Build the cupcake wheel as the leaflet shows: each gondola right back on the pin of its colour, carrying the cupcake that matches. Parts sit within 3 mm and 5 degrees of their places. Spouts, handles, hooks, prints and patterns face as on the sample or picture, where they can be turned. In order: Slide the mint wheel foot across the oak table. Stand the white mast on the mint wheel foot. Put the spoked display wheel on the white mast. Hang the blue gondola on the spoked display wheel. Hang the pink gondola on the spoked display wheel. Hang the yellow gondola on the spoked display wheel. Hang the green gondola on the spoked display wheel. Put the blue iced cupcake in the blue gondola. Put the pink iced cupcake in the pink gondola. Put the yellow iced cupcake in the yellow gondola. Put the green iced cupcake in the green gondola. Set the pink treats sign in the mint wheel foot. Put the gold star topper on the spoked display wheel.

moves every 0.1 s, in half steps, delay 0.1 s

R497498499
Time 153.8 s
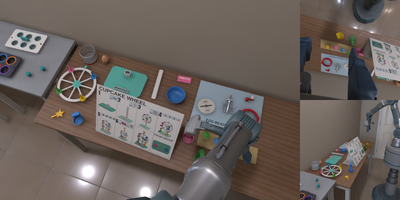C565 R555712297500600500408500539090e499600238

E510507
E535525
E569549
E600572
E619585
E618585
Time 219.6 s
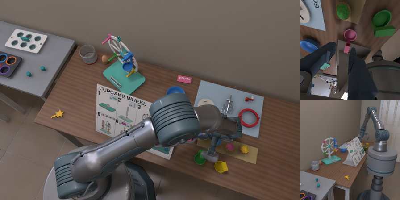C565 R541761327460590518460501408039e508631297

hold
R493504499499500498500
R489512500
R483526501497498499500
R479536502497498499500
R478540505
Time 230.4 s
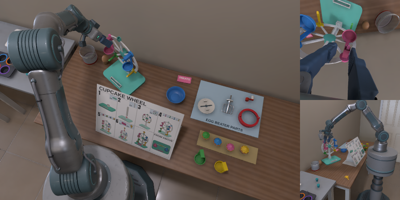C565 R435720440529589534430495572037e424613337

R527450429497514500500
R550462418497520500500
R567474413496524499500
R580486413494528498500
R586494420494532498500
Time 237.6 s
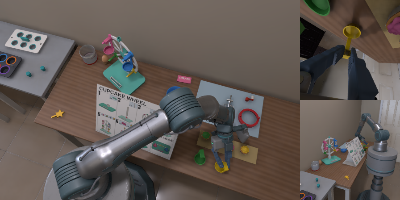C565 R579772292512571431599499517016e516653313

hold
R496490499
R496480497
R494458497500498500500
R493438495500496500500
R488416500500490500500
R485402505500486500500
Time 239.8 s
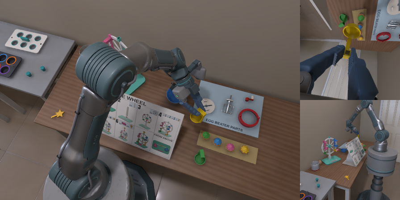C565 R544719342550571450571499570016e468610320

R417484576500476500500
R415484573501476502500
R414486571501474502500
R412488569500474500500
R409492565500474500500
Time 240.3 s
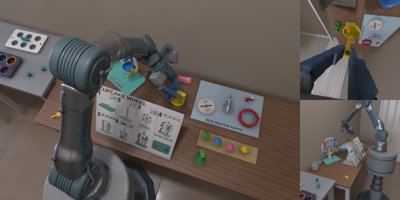C565 R524716361560571463554499584016e454606323

R407494562500474500500
R406496562501474502500
R403498557501474502500
R403500554501474502500
R401502551500472500500
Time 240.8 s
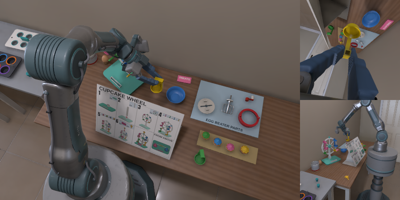C565 R500715377567571477533499594016e441605325

R400504548502472501500
R398508545502470501500
R396510542500470502500
R396514538500468500500
R397518536500468500500
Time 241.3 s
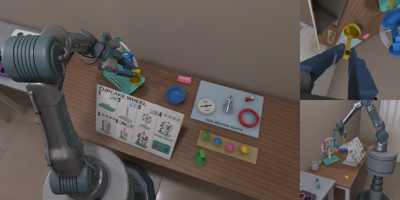C565 R474716390571571495508499600016e429605326

R397522532500466502500
R397526528500466502500
R397534524500464502500
R399542523500464502500
R405552520500462502500
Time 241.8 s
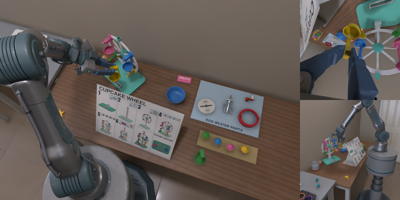C565 R447723398569570515479499598016e417607327

R411560518501462502500
R422572514501462503500
R432582511502462501500
R449594512500464500500
R463598511499466502500
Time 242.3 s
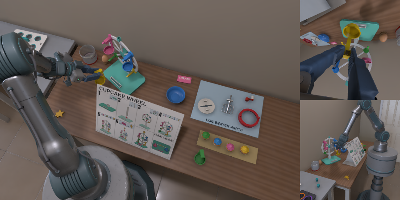C565 R425739403561570537449499586016e405614333

R480594508501472503500
R491582505500478503500
R497558503500486503500
R501532501500492500500
R501514499
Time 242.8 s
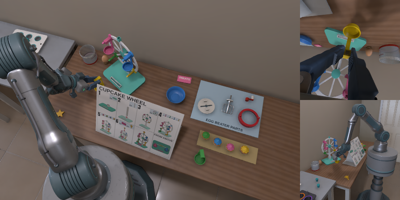C565 R419761406551571549431499573016e399627345

R503506497500498500500
hold
hold
hold
hold
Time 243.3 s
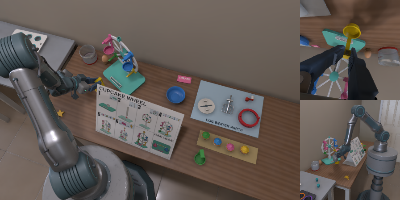C565 R420764406550571550430499571016e399628346

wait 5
R504498496
hold
hold
hold
R501504499
R500512497
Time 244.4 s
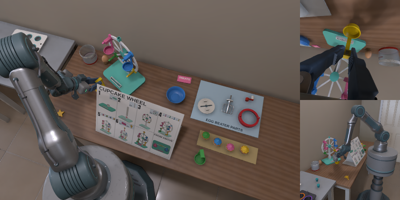C565 R420764406550571550430499572016e399628346

R500522497
R501528496
R501528496501498501500
R501522496
R500512497
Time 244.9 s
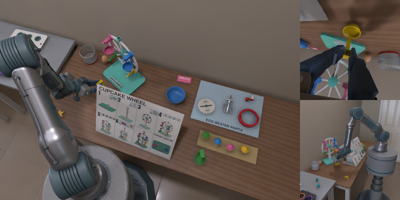C565 R420770406550571550430499571016e397633350

R501504499
R501500499
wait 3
R500498497500500500520
hold
hold
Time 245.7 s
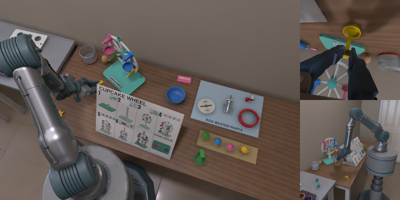C565 R420772406549571550430499571016e397635351

hold
hold
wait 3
R500496497
R497494497
R490486493
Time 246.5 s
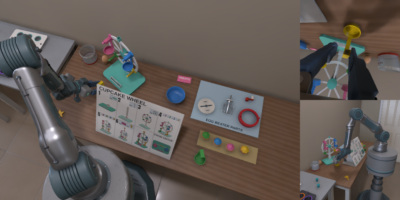C565 R420772406549571550430499571036e397635351

R483476486501502499500
R477468477504504499500
R476464473507508501500
R479470476513514501500
R482478481520520502500
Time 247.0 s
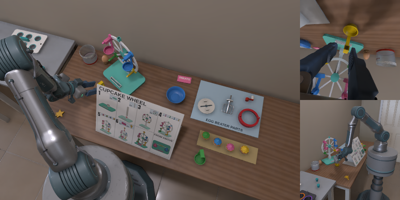C565 R415766402551569551432496574036e394631346

R488488487526524501500
R493494492530526501500
R496498495532528500500
R497498498532528501500
R496498498533526502500
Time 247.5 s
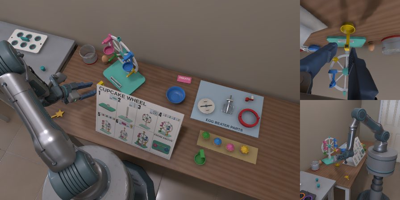C565 R412764399562558553450477584036e385635345

R497498497534524502500
R497498497534524501500
R499498498534524503500
R498500498536522503500
R499500496536522503500
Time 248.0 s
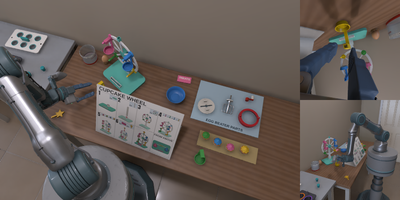C565 R411764400573544553470451582036e378644346

R496498498536520502500
R496498498536520501500
R498500496538518501500
R497500496539518502500
R498500498537518502500
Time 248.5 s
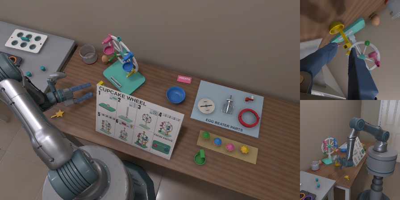C565 R410765399581529551485427566036e372654348

R498498499538518502500
R497500497539516502500
R496500495539516501500
R496500495538516502500
R498500496539516502500
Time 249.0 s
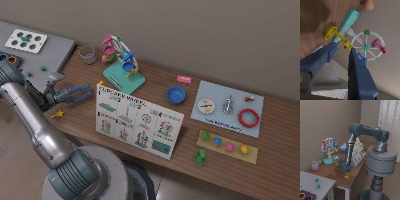C565 R409765399588515545495408540036e368664350

R498500497538514501500
R500500496539514501500
R499498496534512501500
R499498496530512500500
R499498498523508500500
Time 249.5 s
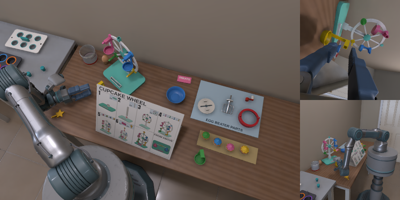C565 R409766399593503536500400509036e367674352

R500498497513504500500
R500496497507502499500
R500496497
hold
hold
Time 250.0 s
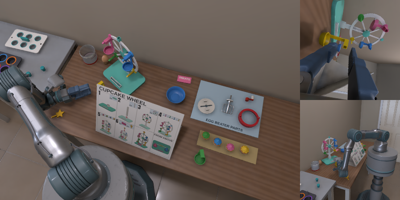C565 R408766399595499533500400500036e367678352

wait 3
R508498501
R517498501501500502500
R529500506
R540500510
R549500514
